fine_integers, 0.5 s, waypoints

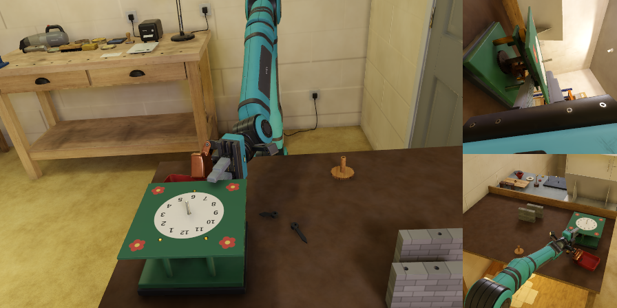R 741 -32 1016, 98 -22 -1, 1 0 100, 24. Base. Camera 1335 164 1453, -83 -21 -51, -19 98 -10
74104,-3171,101566,13130,10504,10429,2353,0,0,0

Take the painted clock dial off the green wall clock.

74599,-3256,101548,13089,10454,10564,0,0,2,2
